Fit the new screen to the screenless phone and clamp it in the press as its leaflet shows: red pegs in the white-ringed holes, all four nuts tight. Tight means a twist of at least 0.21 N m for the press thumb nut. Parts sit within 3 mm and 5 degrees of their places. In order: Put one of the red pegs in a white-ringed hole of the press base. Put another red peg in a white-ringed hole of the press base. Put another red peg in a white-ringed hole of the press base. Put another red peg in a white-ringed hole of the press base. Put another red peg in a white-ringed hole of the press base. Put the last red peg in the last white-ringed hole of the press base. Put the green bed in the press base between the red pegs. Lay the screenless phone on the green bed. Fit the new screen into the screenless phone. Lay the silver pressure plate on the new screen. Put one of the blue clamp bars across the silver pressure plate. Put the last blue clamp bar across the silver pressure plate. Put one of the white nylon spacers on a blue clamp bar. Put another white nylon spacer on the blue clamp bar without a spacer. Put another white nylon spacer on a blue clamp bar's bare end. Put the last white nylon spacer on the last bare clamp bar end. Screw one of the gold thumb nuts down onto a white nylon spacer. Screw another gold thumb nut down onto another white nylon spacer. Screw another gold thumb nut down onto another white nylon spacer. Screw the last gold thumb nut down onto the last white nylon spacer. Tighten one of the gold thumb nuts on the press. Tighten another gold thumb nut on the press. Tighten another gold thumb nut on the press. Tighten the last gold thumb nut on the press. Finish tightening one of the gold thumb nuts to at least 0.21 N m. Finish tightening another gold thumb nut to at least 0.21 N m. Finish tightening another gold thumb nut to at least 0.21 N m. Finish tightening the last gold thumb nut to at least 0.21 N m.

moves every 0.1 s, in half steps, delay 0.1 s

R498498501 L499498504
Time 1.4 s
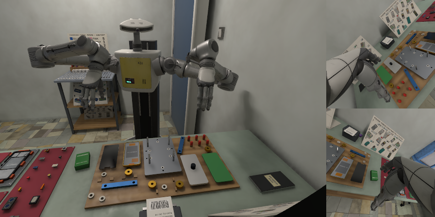C526 R424575420500600500486500401103t509490633i525612635m507613635r489613631e342532464 L542569412500600500514500599104t509510633i525388635m507387635r489387631e598569489

R498496501 L499496504
R499488504e501492498 L498488501e499490498
R499478504e501482498 L498478501e499480498
R497470503e500472500 L499468504e499472498
R497462503e500466500 L499460504e499464496
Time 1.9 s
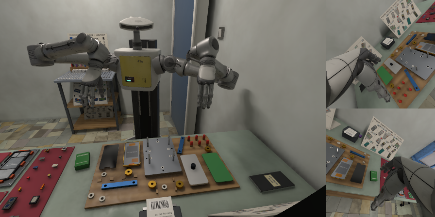C526 R424572420500600500486500401103t509490633i525612635m507613635r489613631e342530464 L542566412500600500514500599104t509510633i525388635m507387635r489387631e598566489

R499450502e502458501 L499450502e498456493
R499452502e502460499 L498450501e498458493
R498456501e501462498 L497452503e497458495
R498454501e501458498 L497452503e499456498
R499454504e501458498 L499454504e498456499
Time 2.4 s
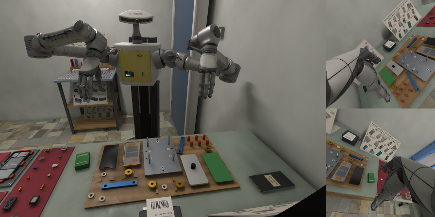C526 R424561420500600500486500401103t509490633i525612635m507613635r489613631e342519465 L542554412500600500514500599104t509510633i525388635m507387635r489387631e598555488

R499452504e500456500 L499452502e499456498
R499456504e500460500 L499456502e499458498
R498460501e500464500 L497460503e499462498
R498462501e501466498 L497460503e499464498
R497456503e501460498 L497456503e499460498
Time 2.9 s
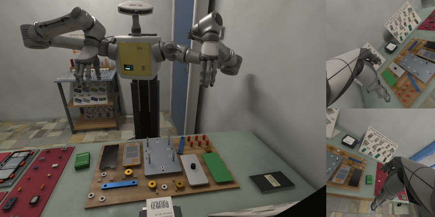C526 R424549420500600500486500401103t509490633i525612635m507613635r489613631e342508465 L542543412500600500514500599104t509510633i525388635m507387635r489387631e598544488

R499454504e501458498 L499454504e499456498
R499454504e501458498 L499452504e499456498
R499454504e501458498 L499452502e499456496
R498454501e500458500 L498454501e499458496
R498458501e500462500 L497458503e499462496
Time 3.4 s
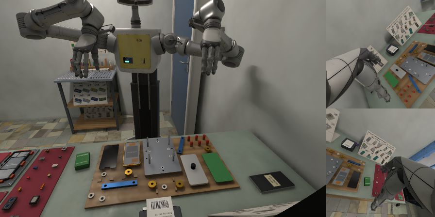C526 R424537421500600500486500401103t509490633i525612635m507613635r489613631e342496464 L542531412500600500514500599104t509510633i525388635m507387635r489387631e598532488

R497464503e501466498 L497462503e499466498
R497460503e501464498 L499458504e499462498
R499458504e501462498 L499458504e499460498
R499458504e501462498 L499458504e499462498
R499456502e501460498 L498456501e499458498
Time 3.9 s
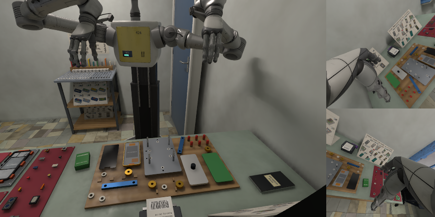C526 R424527420500600500486500401103t509490633i525612635m507613635r489613631e342486465 L542521412500600500514500599104t509510633i525388635m507387635r489387631e598522488

R498456501e501458498 L498454501e499456498
R497460503e501460498 L497458503e499460498
R497468503e501466498 L499466504e498468499
R497476503e501478498 L499476504e500478500
Re502490499 L499488504
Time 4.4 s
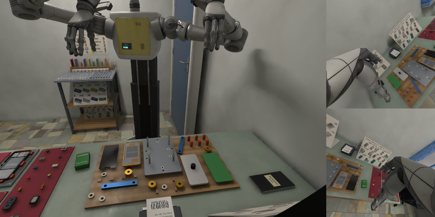C526 R424517420500600500486500401103t509490633i525612635m507613635r489613631e342475464 L542511412500600500514500599104t509510633i525388635m507387635r489387631e598511489

hold
R499496502
L497496503
hold
hold
R497498503 B503499503
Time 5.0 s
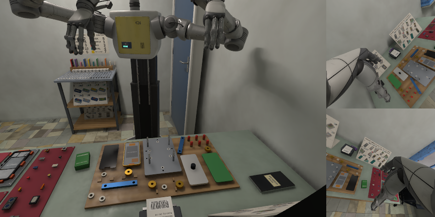C526 R424516420500600500486500401103t509490633i525612635m507613635r489613631e342473464 L542510412500600500514500599104t509510633i525388635m507387635r489387631e598510489

B511497511
B522494522
B532491532
B540488541
B545487546
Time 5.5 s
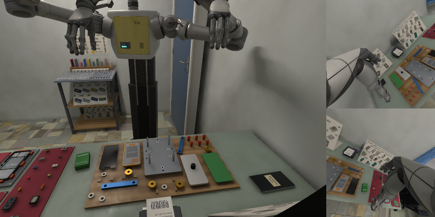C526 R429516412500600500492500400103t509490633i525612635m507613635r489613631e344473450 L547510410500600500508500600104t509510633i525388635m507387635r489387631e598509489

B548487549
B548487549
B545488546
B539489540
B531491532
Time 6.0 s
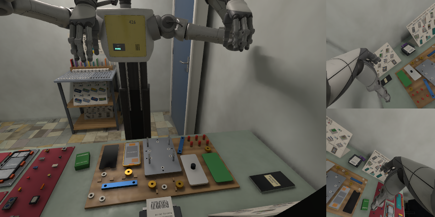C526 R445516384500600500509500400103t509490633i525612635m507613635r489613631e356473408 L562510403500600500491500600104t509510633i525388635m507387635r489387631e599510492

B521494522
B510497510
hold
hold
hold
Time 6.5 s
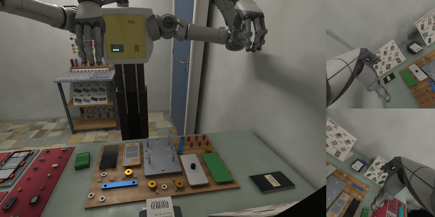C526 R453516375500600500516500401103t509490633i525612635m507613635r489613631e362473393 L568510402500600500484500599104t509510633i525388635m507387635r489387631e599510493

hold
hold
hold
hold
hold
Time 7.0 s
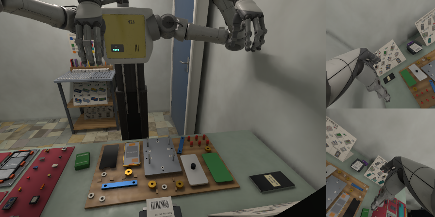C526 R453516375500600500516500401103t509490633i525612635m507613635r489613631e362473393 L568510402500600500484500599104t509510633i525388635m507387635r489387631e599509492

hold
hold
hold
Ri498500500m499486499r500495501
Ri495500500m498458489r499471498
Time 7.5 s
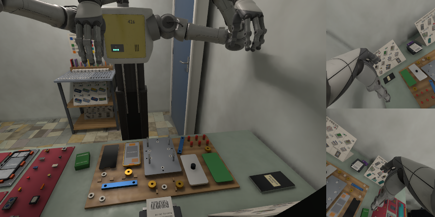C526 R453516375500600500516500401103t509490633i525612635m507613635r489613631e362473393 L568510402500600500484500599104t509510633i525388635m507387635r489387631e599509492

Ri493500500m499440463r499437474
Ri494500499m501452449r501439447
Rm502478459r505466447
Rm501495480r502493469
Rr499498491
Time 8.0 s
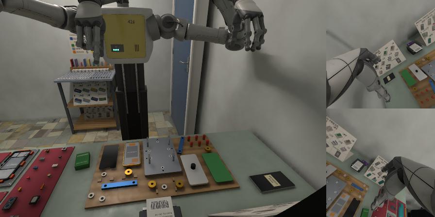C526 R453516375500600500516500401072t509490633i517609635m506548586r490544584e362473393 L568510402500600500484500599104t509510633i525388635m507387635r489387631e599509492

Rr500499495
hold
R500500507502500497500
R506504513508500491500
R516510520512500484500e494516498
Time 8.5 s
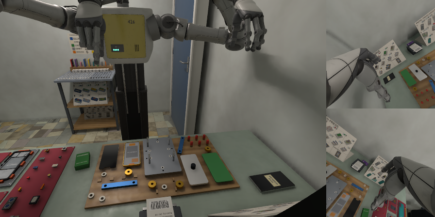C526 R453516375500600501516501401071t509490633i517608636m506547581r489543572e362473393 L568510402500600500484500599104t509510633i525388635m507387635r489387631e599509492

R524512529520502477500e491518499
R530512538527504470500e488526500
R536510547535506460500e483536501
R544504554543510454500e480540502
R548492559552514448500e482548503
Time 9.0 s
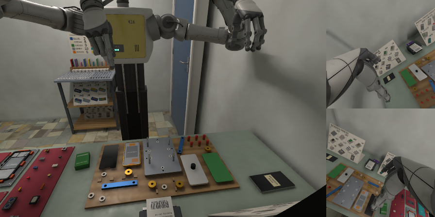C526 R462519384523595520516517403071t509490633i517608636m506547581r489543571e359479393 L568510402500600500484500599104t509510633i525388635m507387635r489387631e599509492

R551478561560518443500e476558504
R549458557570524438500e469560508
R544438550580530435500e469564511
R536418533589534431500e464570515
R523400505599540430500e467574519
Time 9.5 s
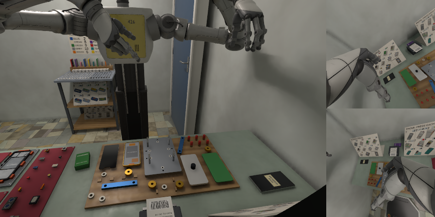C526 R477510400570548553518560422071t509490633i517608636m506547581r489543571e353492394 L568510402500600500484500599104t509510633i525388635m507387635r489387631e599509492

R507390471609544430500e463582524
R488390440615544428500e464580527
R473408419617542428500e475592529
R473434412612538429500e496606526
R485468424599534430500e522616521
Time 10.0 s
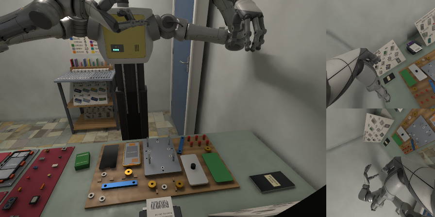C526 R480479390586453518549586489071t509490633i517607636m506547581r489543571e344509400 L568510402500600500484500599104t509510633i525388635m507387635r489387631e599510492

R499500442588530433500
R506528454583530437500e570640528
R504552460582532443500e582642538
R499580464585534452500e588638549
R495604471587534461500e590630560
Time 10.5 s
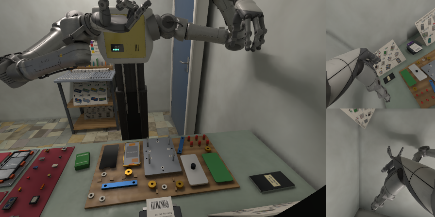C526 R477479370544429446590538523071t509490633i517607636m506547581r489543571e356539406 L568510402500600500484500599104t509510633i525388635m507387635r489387631e599509492

R491626477591536468500e590618571
R481648481596536476500e585606578
R465676473604536486500e570588580
R444696462610532494500e546568572
R429692467606526501500e523546557
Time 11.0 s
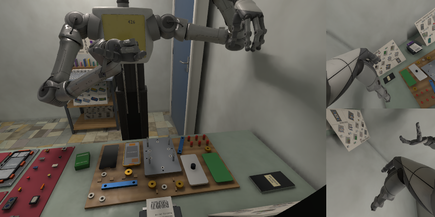C526 R472518360506492401600499506071t509490633i517607636m506547581r489543571e376568424 L568510403500600500484500599104t509510633i525388635m507387635r489387631e599509492

R425680483597518505500e508532543
R430660505588510504500e502524537
R438642530582504502500e500520533
R445624548577500502500e500518531
R453604558570498502500e501516529
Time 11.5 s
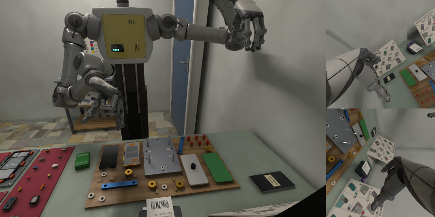C526 R454567358493569428600503492071t509490633i517607636m506547581r489543571e377578438 L568510402500600500484500599104t509510633i525388635m507387635r489387631e599509492

R459584564562494499500e500514526
R464566565556492498500e497512524
R467552562550490496500e498510522
R472540558543490496500e500508519
R476528553534490495500e499508516
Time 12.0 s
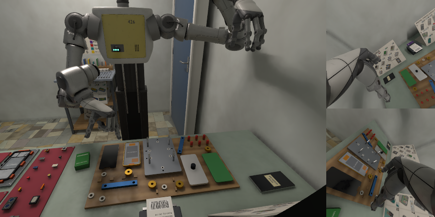C526 R444590376497596474600504501071t509490633i517607636m506547581r489543571e375582446 L568510402500600500484500599104t509510633i525388635m507387635r489387631e599509492

R480520546529490495500e499506513
R484514537524492496500e500502507
R487508525517494496500e500502504
R491504518511496498500
hold
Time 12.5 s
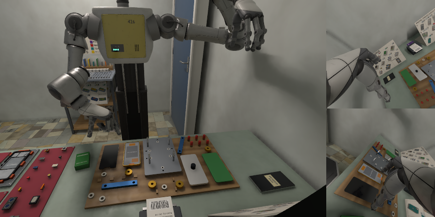C526 R440596388502600498600498510071t509490633i517607636m506547581r489543571e375584451 L568510402500600500484500599104t509510633i525388635m507387635r489387631e599509492

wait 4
R496498502
hold
R496498502
hold
hold
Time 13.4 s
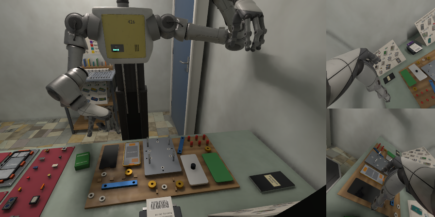C526 R439596390502600500599498510071t509490633i517607636m506547581r489543571e374584451 L568510402500600500484500599104t509510633i525388635m507387635r489387631e599509492

hold
Lr500501500
Lr499519501
Lr499551488
Li501500500r500566456
Lr501547446
Lr502518458
hold
